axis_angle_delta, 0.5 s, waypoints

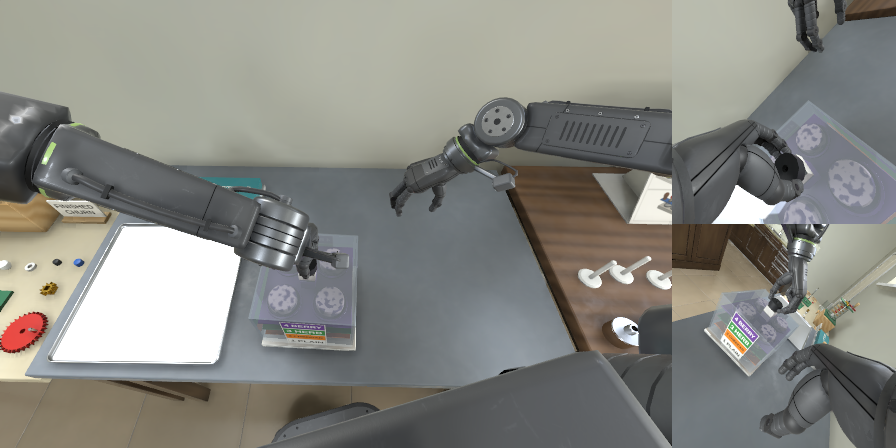R 445 -258 212, 0 0 -100, 19 98 0, 54, tips 12 6 105, 20 72 106, 5 72 106, -9 34 56, -18 32 50. L 385 -31 194, -15 5 -99, -93 34 15, 31, tips 14 -18 104, 20 -61 105, 5 -62 105, -8 -34 53, -18 -34 47. Base. Camera 127 -19 655, 58 -14 -80, -24 -97 0

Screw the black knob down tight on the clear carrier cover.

right position: -0.1 -0.1 0.0; gripper: 5.4; thumb: 0.0 0.0 0.0; index: 0.0 0.0 0.0; middle: 0.0 0.0 0.0; ring: 0.0 0.0 0.0; little: 0.0 0.0 0.0
left position: 0.0 0.1 0.0; rotation: -0.01 -0.01 -1.00 63.1; gripper: 1.6; thumb: 0.0 -2.0 -0.6; index: -0.1 1.0 -0.2; middle: 0.0 1.0 -0.3; ring: 0.0 0.0 -0.3; little: 0.0 0.0 -0.3
base: 0.0 0.0 0.0
